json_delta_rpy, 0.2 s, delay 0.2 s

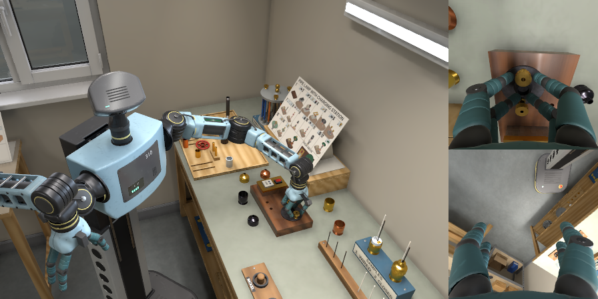R 271 -389 424, 0 0 -100, 0 100 0, 112, tips 19 -66 131, 19 66 131, -19 66 131, -19 -66 131. L 548 378 72, 0 0 -100, -62 -78 0, 29, tips 19 23 131, 19 -22 131, -19 -11 128, -19 13 128. Base. Camera 854 -699 1175, -41 69 -59, 86 51 0

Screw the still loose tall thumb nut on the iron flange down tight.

{"left": {"position": {"x": 1.8, "y": -7.8, "z": 0.1}, "rotation": {"roll": 0.0, "pitch": -0.1, "yaw": 24.0}, "grip": 0.25, "middle": {"middle_x": 0.0, "middle_y": -1.0, "middle_z": -0.3}, "ring": {"ring_x": 0.0, "ring_y": 1.0, "ring_z": -0.3}}}
